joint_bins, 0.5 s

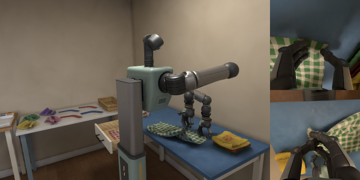R joints 102 22 -117 133 -65 -4 107, 326 -93 1001, -5 0 -100, 0 100 0, 0, tips 0 0 141, 23 -5 141, 0 15 149, -23 -6 142. L joints 78 -15 -120 48 -64 8 -106, 543 -77 857, 0 3 -100, 10 -99 -3, 33, tips 0 24 143, 23 -27 146, 0 -27 146, -23 -27 146. Torso joints 861. Base. Camera -627 -962 1559, 50 84 -21, 86 -52 -5

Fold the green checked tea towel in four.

128 128 128 128 128 128 127 0 128 128 128 128 128 128 128 128 128 128 128 128 128 128 128 127 128 129 127 78 128 124 128 128 130 128 128 130 128 128 130 128 128 128 128 128
